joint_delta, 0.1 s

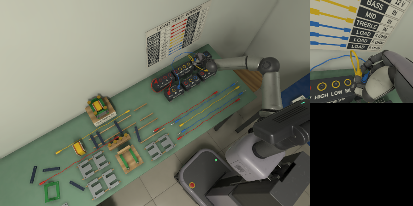R joints 124 42 24 92 48 36 -40, 636 -290 161, 43 23 -87, 61 -78 9, 1, tips 16 29 90, 16 47 92, 6 38 52, -8 36 47. Torso joints 797. Base. Camera 224 442 1329, 28 -28 -92, -68 -73 1

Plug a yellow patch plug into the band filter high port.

R413470583432476503634499t502516490i503484488m500500500r500500500
